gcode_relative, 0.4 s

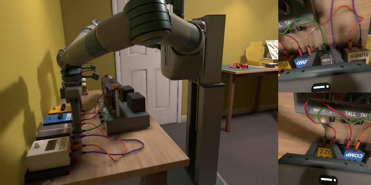R 598 137 63, 0 0 -100, -13 99 0, 49. L 566 364 63, 0 0 -100, -14 99 0, 49. Base. Camera 415 1064 377, -12 -96 -26, -99 13 -3

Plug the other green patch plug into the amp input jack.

T1 G91 G1 X-17.1 Y-2.1 Z78.8 A0.0 B-0.1 C0.0 S57.5
T2 G91 G1 X-17.6 Y-2.6 Z79.3 A0.2 B0.4 C0.0 S57.7
